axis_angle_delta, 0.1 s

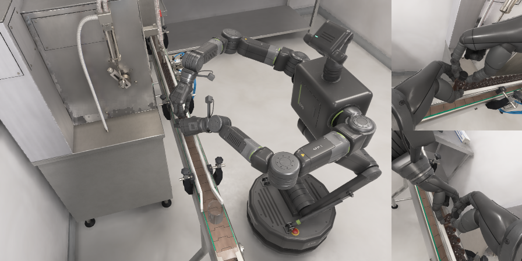R 598 -149 1019, 0 0 -100, 76 65 0, 14, tips 15 32 124, 24 61 125, 6 62 125, -10 43 56, -22 42 51. L 596 -146 974, 0 -81 -59, -100 0 0, 27, tips 15 -28 124, 23 -71 125, 6 -70 125, -10 -43 56, -22 -42 51. Camera 757 784 1884, -15 -68 -72, -97 26 -4

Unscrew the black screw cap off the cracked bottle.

right position: 0.0 0.0 0.0; gripper: 0.0; thumb: 0.2 1.8 -0.6; index: -0.2 -0.9 -0.3; middle: 0.0 -1.0 -0.4; ring: 0.0 0.0 0.0; little: 0.0 0.0 0.0
left position: 0.0 0.0 0.0; rotation: -0.89 0.41 -0.21 0.1; gripper: 1.2; thumb: 0.0 -0.6 -0.1; index: 0.0 0.3 0.0; middle: 0.0 0.2 0.0; ring: 0.0 0.0 0.0; little: 0.0 0.0 0.0
